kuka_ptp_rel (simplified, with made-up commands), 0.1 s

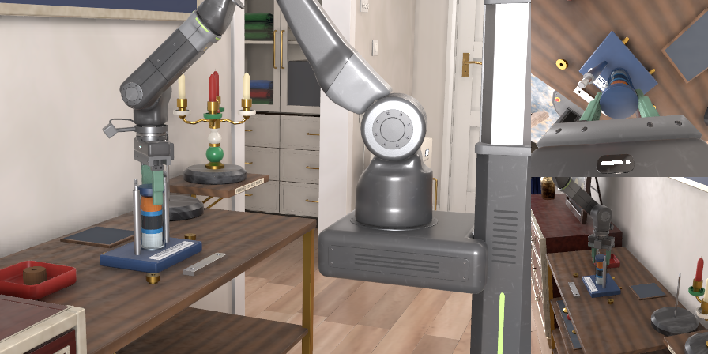R joints -11 46 86 0 48 -39, 589 33 138, 0 0 -100, 76 -65 0, 57. Torso joints 438. Base. Camera -297 1435 476, 40 -90 -18, -91 -41 0

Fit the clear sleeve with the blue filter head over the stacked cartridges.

PTP_REL {A1 -0.10, A2 -0.14, A3 0.10, A4 -0.29, A5 0.02, A6 0.28}
GRIP(74.2)
